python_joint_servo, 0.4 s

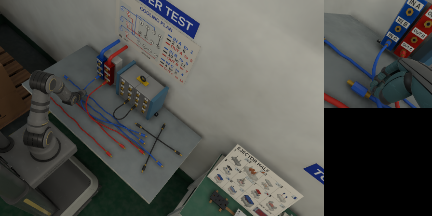R joints -31 32 -8 133 1 -28 29, 432 175 37, 5 27 -96, 100 2 6, 0, tips 13 38 101, 18 44 103, 3 51 104. Torso joints 574. Base. Camera -60 -570 1392, 50 19 -84, 61 -77 19
arm.servo_j([-0.539, 0.560, -0.132, 2.325, 0.022, -0.486, 0.499])
arm.gripper.move(0.000)
arm.move_thumb(0.013, 0.038, 0.101)
arm.move_index(0.018, 0.044, 0.103)
arm.move_middle(0.003, 0.051, 0.104)
torso.move(0.574)
base.move(0.000, 0.000, 0.000)

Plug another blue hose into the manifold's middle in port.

arm.servo_j([-1.107, 0.547, -0.611, 2.219, 0.837, -0.128, 0.271])
arm.move_thumb(0.015, 0.044, 0.099)
arm.move_index(0.017, 0.039, 0.102)
arm.move_middle(0.004, 0.046, 0.103)
